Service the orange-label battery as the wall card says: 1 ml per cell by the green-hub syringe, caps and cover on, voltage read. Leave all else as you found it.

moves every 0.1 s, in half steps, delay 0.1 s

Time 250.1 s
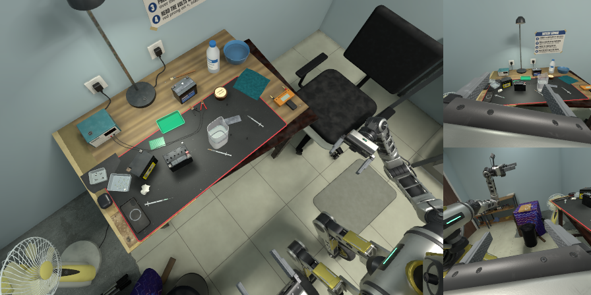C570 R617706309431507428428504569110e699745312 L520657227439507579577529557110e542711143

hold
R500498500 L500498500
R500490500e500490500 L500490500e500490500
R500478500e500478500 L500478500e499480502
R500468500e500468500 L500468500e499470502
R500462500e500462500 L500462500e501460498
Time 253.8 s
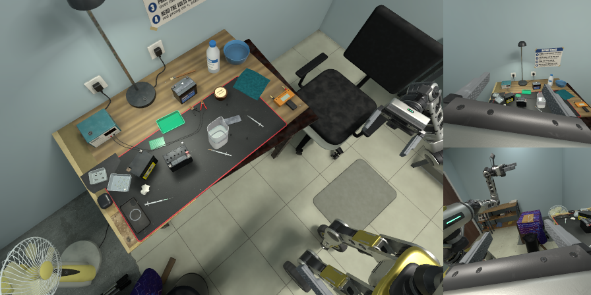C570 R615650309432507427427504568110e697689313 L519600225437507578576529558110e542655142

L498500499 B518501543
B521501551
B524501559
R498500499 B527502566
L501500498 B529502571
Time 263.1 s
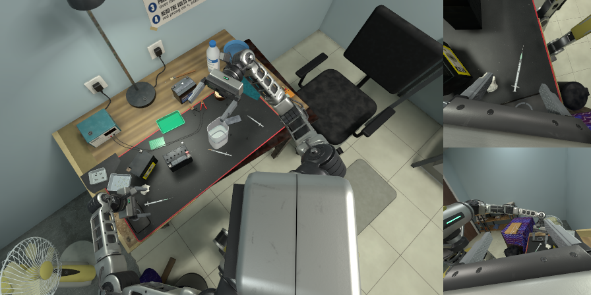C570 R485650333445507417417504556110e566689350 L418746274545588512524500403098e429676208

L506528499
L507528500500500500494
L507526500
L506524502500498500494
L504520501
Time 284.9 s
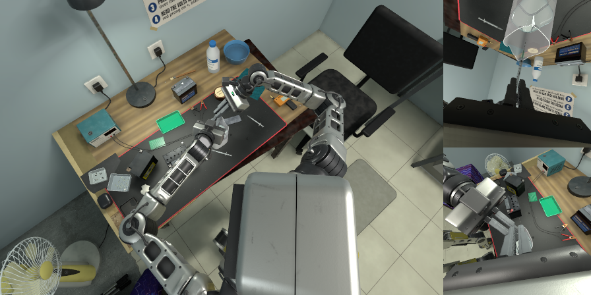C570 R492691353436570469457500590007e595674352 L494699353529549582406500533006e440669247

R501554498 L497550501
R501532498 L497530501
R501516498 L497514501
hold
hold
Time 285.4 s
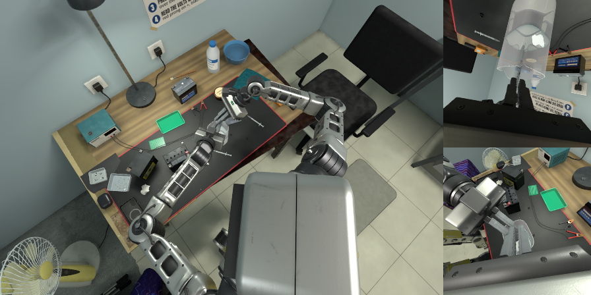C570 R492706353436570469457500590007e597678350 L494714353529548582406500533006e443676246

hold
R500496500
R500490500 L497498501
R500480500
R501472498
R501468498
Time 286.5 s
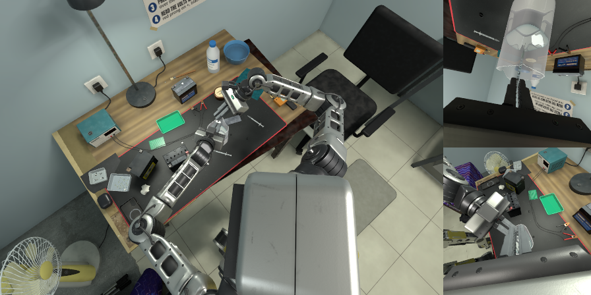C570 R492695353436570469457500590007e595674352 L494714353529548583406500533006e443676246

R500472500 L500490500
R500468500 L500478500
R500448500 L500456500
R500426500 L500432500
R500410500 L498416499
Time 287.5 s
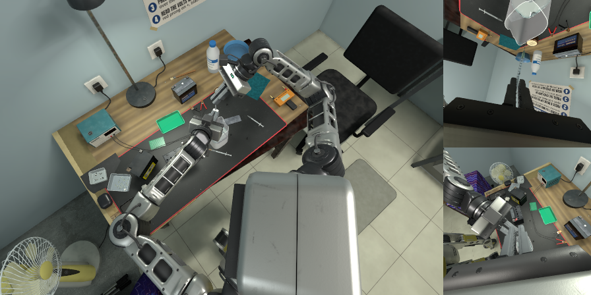C570 R490664351437570468455500589007e582667359 L491686352527548583405500531006e436659246

R419506452500488500500 L419512452498488499500
R417520451500488500500 L417526451498488499500
R419532452499488502500 L417538451497488501500
R419538452499488502500 L417544451497488501500
R419540452499488502500 L417546451497488501500
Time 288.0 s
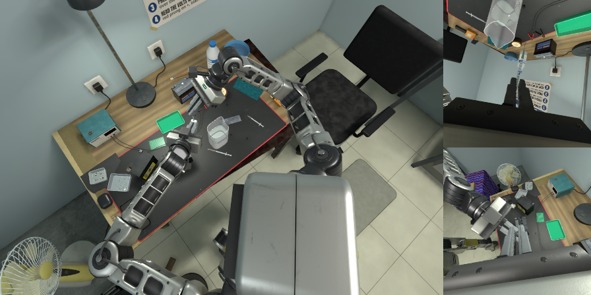C570 R471665340440571462447500585007e559670360 L472687341520548585403500523006e427660228

R420540451499490502500 L417546451497488501500
R422542452500490500500 L420546451498488499500
R423542453500488500500 L423546453498488499500
R435542461500490500500 L433548460498490499500
R451542472499494502500 L450546471497492501500
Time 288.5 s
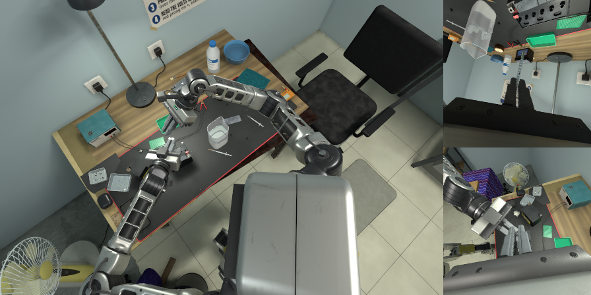C570 R447677325445571456437500578007e540673353 L448699326510548587401500511006e424663210

R473540487499496502500 L471546483
R489538495e496524485 L488544492
R498530499e502520489 L497534498
R500518500 L500524500
R502508501 L500514500500498500500
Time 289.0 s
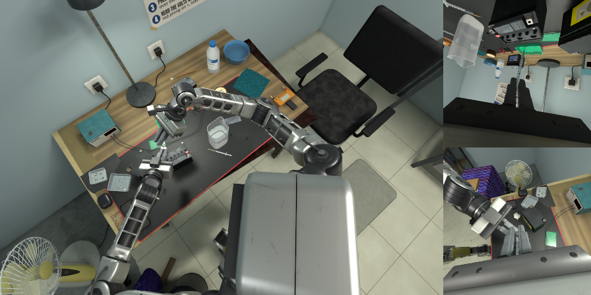C570 R439687321446570453435500576007e535678348 L441709322507548587400500508006e425666205

hold
hold
L501502498498500499500
hold
hold
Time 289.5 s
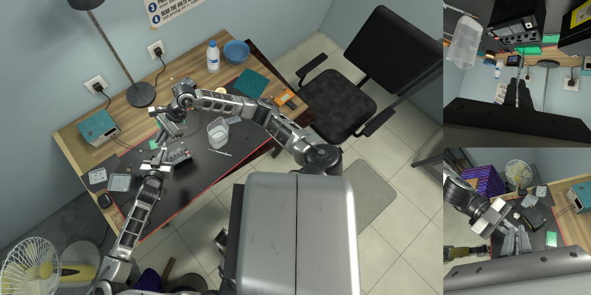C570 R440689321446570453435500576007e535678348 L441711322506548587400500508006e425667205

R502502501 L500508500
R502506501 L500512500
R503510499 L501516498
R501512498 L501516498
R500510500 L501516498
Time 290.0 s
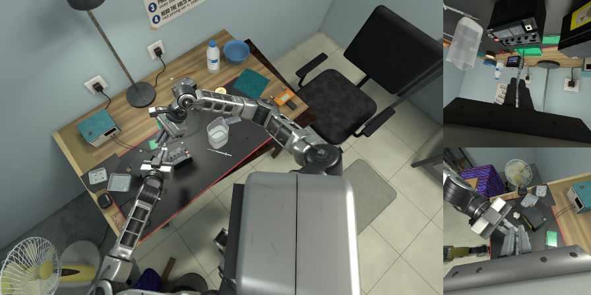C570 R440690321446570453435500576007e536679348 L441712322507548587400500508006e425668205

R500508500 L500512500
L500508500
hold
hold
R502504501 L500508500
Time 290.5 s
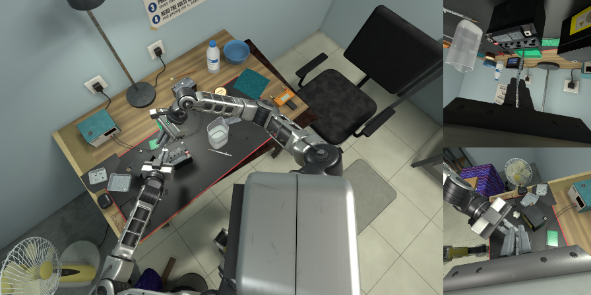C570 R440692321446570453435500576007e536680348 L441714322507548587400500508006e426669205

R502510501 L500510500
R500520500 L500512500
R500530500 L500510500
R502538501 L500504500
R502540501
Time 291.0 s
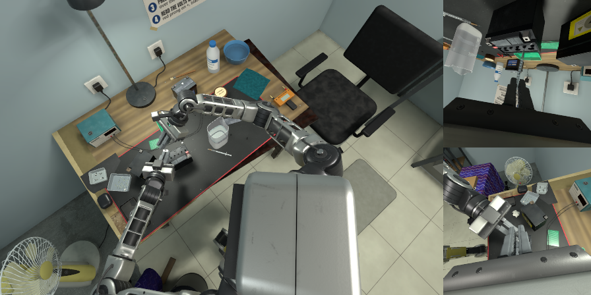C570 R440697321446570453435500576007e537682347 L441717322507549587400500508006e426670205

R502540501
R500540500
R500536500
R500530500
R500516500 L500494500
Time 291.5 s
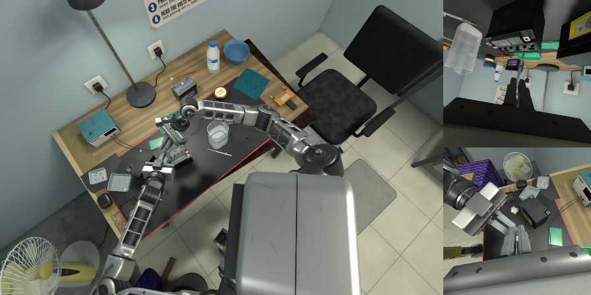C570 R440706321446570453435500576007e539686346 L441717322507549587400500508006e426670205

R502500501 L500486500
R502474501 L502468501
R505452503 L505448503
R519440511500502500500 L517436511502502501500
R534438521500506500500 L534434521500506500500
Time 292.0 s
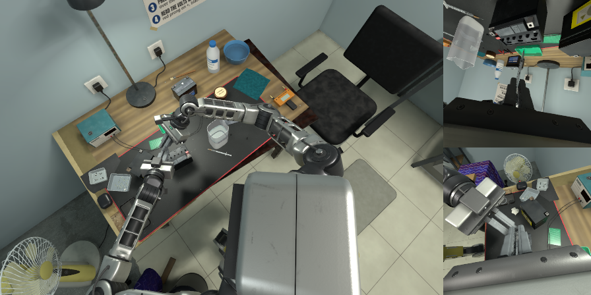C570 R440703321446570453435500576007e539684347 L442710322506549587400500507006e425667205

R557444534500508500500 L555440533501508498500
R575452543499510497500 L573448542501510498500
R583458549499512497500 L581454548503512499500
R585458550500512500500e576490523 L583456549503514499500
R586460548500512500500e580488518 L583456549502514501500
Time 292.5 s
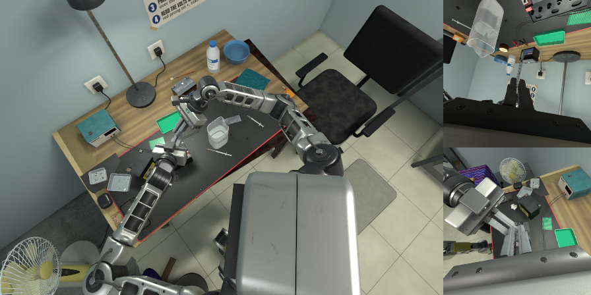C570 R456688331442570458441500581007e553679354 L457695331513549586401500515006e425663217

R586462548500510500500 L584458547500512500500
R586464548501510498500 L586462548501512498500
R587472549499512497500 L586468548501512498500
R586486548498512499500 L584482547501512498500
R581504545500510500500 L578500545502512501500
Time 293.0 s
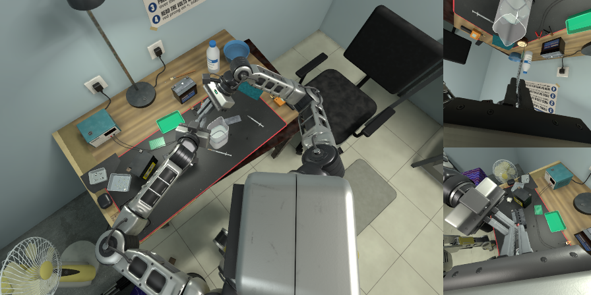C570 R481677346438570465452501588007e575674358 L482685346524549584404500527006e431659237

R561532534501508498500 L560528536502510501500
R540558522501506498500 L539554524503506499500
R520582509 L519580511
R508596503 L505592503
R503594499 L498590499500500500500
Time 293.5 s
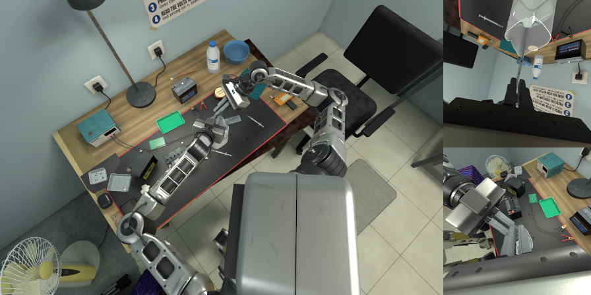C570 R493691353436570469457500590007e595670354 L494698353529548583406500533006e439666248

R501580498 L498578499
R501558498 L498554499
R501534498 L497532501
R501516498 L497514501
R501506498
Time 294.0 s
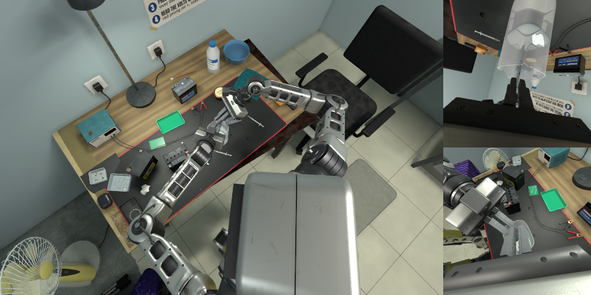C570 R493706353436570469457500590007e597675351 L494714353529548582406500533006e443676246

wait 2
R500496500
R500490500
R501478498
R501470498
R501466498
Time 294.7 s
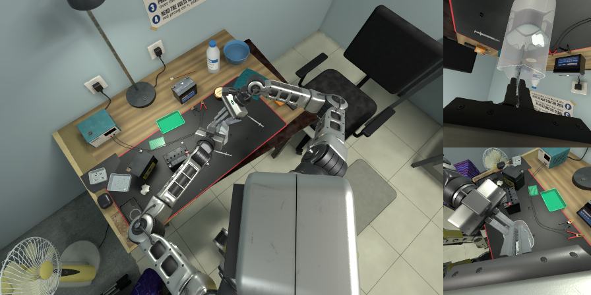C570 R493704353436570469457500590007e597675351 L494714353529548583406500533006e443676246

R500462500
R500460500
R502462501
R502468501
R502472501 L500500500
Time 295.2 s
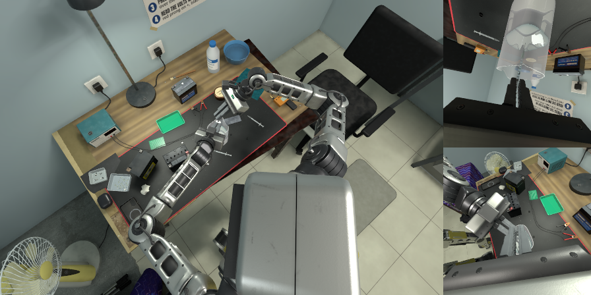C570 R493695353436570469457500590007e596672353 L494714353529548583406500533006e443676246

R500470500 L500486500
R500460500 L500466500
R500436500 L498442499
R500414500 L498420499
R498402499 L498408499
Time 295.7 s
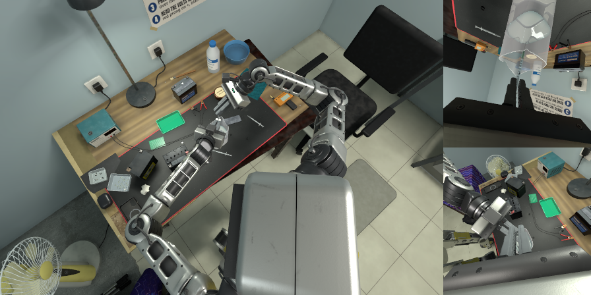C570 R493684353436570469457500590007e594669355 L494706353529548583406500533006e441672247

R493402496 L493408496
R476420486499496502500 L477426484498496499500
R455444474499492502500 L456450473497494501500
R432476461500490500500 L432482461498490499500
R419502452500488500500 L419506452498488499500
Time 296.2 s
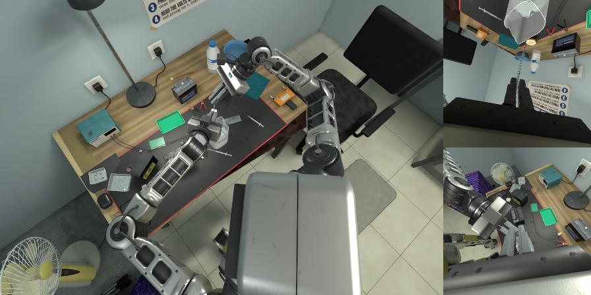C570 R488663350437570467454501589007e580666360 L489685350526548584405500530006e435658244

R414522449499486502500 L414528449498486499500
R415534450499486502500 L414540449497486501500
R417542451499488502500 L415548450497488501500
R417546451499488502500 L415552450498488499500
R417546451499488502500 L414552452500486500500
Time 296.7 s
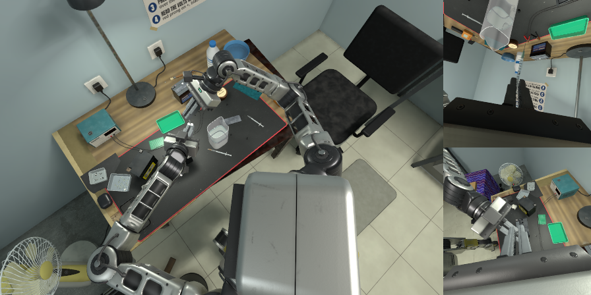C570 R465668336442571460444501583007e557670359 L467690337517548586402500519006e426661225

R419546452500488500500 L417552451497486501500
R431546459500490500500 L430552457497488501500
R446546469499492502500 L445552467497490501500
R469546482499494502500 L467552480
R486542493 L484548492
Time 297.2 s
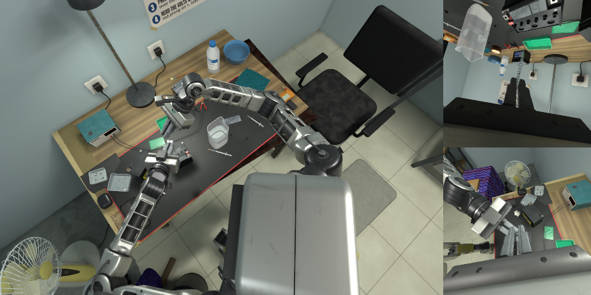C570 R447680325446571455436501577007e540674353 L448702326508548588400500510006e425665208

R497532498 L495536497498498499500
R500520500 L499526497
L500514500
R502502501
hold
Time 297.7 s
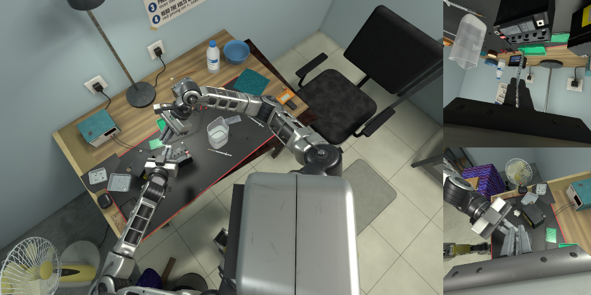C570 R444688323446570453435500576007e540677351 L445710324507548588400500508006e426669207

hold
R500502500 L500508500
R502506501 L501512498
R503510499 L501516498
R502512501 L501518498
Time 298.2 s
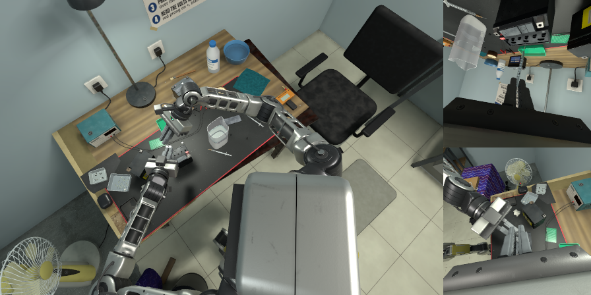C570 R444689323446570453435500576007e540678351 L445712324507548587400500508006e426670207

R500512500 L500518500
R500508500 L500514500
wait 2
R502498501 L500504500
hold
R502500501
R500504500 L500508500
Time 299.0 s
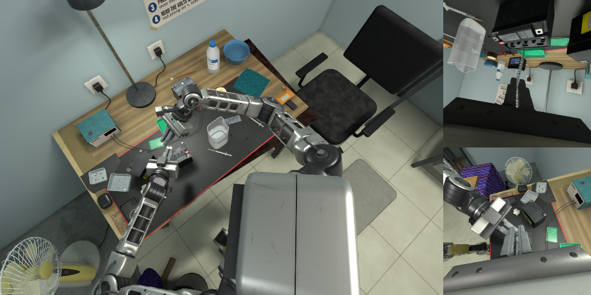C570 R444692323446570453435500576007e541679351 L445714324507548587400500508006e427672207

R500510500 L500510500
R500520500 L500512500
R500530500 L500510500
R502538501e505522489 L502504501
R503538499e505522489
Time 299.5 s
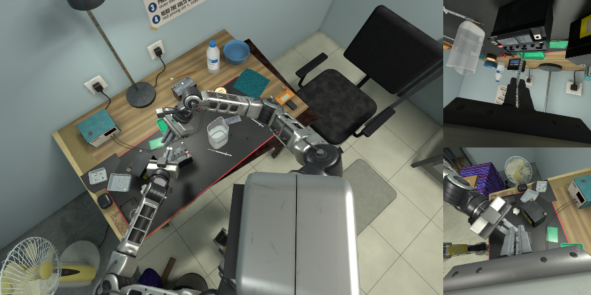C570 R444696323446570453435500576007e542681350 L445716324506549587400500507006e427673207

R501538498 L500500500
R500538500
R500536500
R500532500
R500520500 L500494500
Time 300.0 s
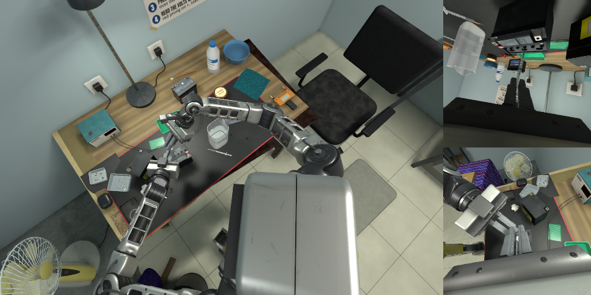C570 R444706323446570453435500576007e543686348 L445717324507549587400500508006e427673208

R500504500 L500488500
R500480500 L500474500
R503460502 L503456502
R513442509500502500500 L513438509500502500500
R528436516500504500500 L527432518500504500500
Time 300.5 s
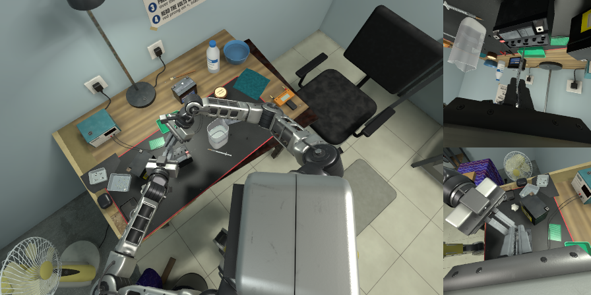C570 R444704323446570453435500576007e543685348 L445711324506549587400500507006e426670207

R548440530500508500500 L548436530500508500500
R565448539500510500500 L565444539501512498500
R578454545500512500500 L576450544503512499500
R582456546499512497500 L580452547503512499500
R582456546499512497500 L580452547502514501500
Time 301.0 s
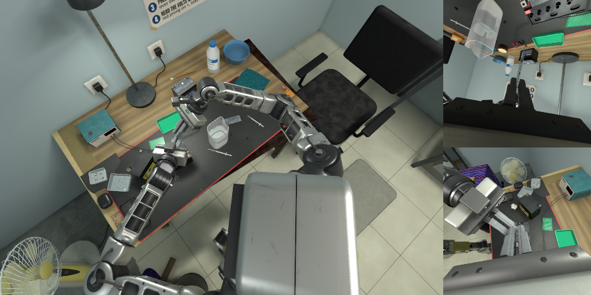C570 R457688332442570458441500581007e555679355 L459696333513549586401500514006e425663219

R582458546500512500500 L580454547500514500500
R584466547500512500500 L581462548501512498500
R584474547500512500500 L583470549501512498500
R582488546499510497500 L580484547503512499500
R576506541499510497500 L575502543503512499500
